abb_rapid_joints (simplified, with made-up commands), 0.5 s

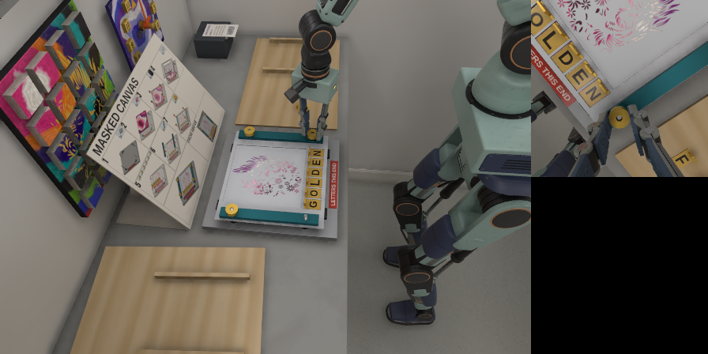R joints 16 32 19 120 -19 31 -52, 444 5 77, 0 1 -100, 93 -36 -1, 27. Torso joints 426. Base. Camera 429 731 799, 13 -61 -78, -99 -13 -6
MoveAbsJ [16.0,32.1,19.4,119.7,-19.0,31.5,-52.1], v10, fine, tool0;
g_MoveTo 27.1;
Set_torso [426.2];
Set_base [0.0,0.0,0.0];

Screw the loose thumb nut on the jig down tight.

MoveAbsJ [2.6,30.5,3.7,119.6,-3.2,30.2,-3.7], v150, fine, tool0;
g_MoveTo 20.1;
Set_base [0.0,0.1,0.0];
